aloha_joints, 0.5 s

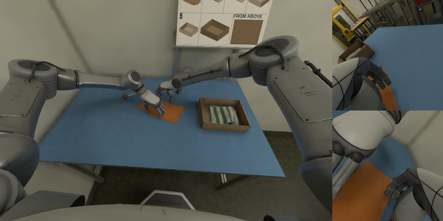R joints 92 26 -109 79 110 -18 -11, 700 67 847, 1 3 -100, 33 94 3, 56, tips 13 15 134, 24 87 136, 7 87 135, -11 87 131. L joints 73 51 -99 80 -41 48 88, 581 119 839, 0 -3 -100, 28 96 -3, 56, tips 13 -15 134, 25 -87 135, 6 -87 135, -11 -87 131. Torso joints 717. Base. Head 5 50. Camera 134 9 1411, 64 5 -77, 9 -100 0
[1.279, 0.888, -1.720, 1.400, -0.713, 0.843, 1.528, 0.54, 0.013, -0.015, 0.134, 0.025, -0.087, 0.135, 0.006, -0.087, 0.135, -0.011, -0.087, 0.131, 1.599, 0.455, -1.895, 1.387, 1.924, -0.306, -0.190, 0.54, 0.013, 0.015, 0.134, 0.024, 0.087, 0.136, 0.007, 0.087, 0.135, -0.011, 0.087, 0.131, 0.717, 0.000, 0.000, 0.000, 0.086, 0.871]

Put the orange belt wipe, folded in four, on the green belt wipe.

[1.278, 0.881, -1.723, 1.396, -0.715, 0.845, 1.526, 0.54, 0.012, -0.014, 0.134, 0.025, -0.087, 0.135, 0.006, -0.088, 0.135, -0.011, -0.087, 0.132, 1.579, 0.450, -1.866, 1.370, 1.916, -0.337, -0.211, 0.54, 0.013, 0.015, 0.134, 0.025, 0.088, 0.135, 0.007, 0.087, 0.135, -0.011, 0.087, 0.131, 0.718, 0.000, 0.000, 0.000, 0.087, 0.871]
